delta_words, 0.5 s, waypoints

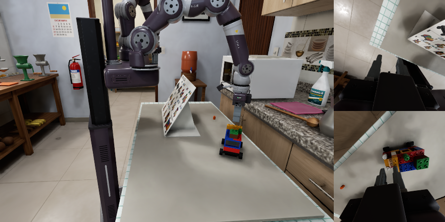R 317 304 744, 0 100 0, -39 0 -92, 21. L -88 123 1362, 0 100 0, 33 0 -94, 40. Base. Camera 1262, 0 34 94, 100 -1 0

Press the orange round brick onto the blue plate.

R right 3 down 45 away 189 cw 3 open 9 L down 1 away 1 tipaway 0 B500500500
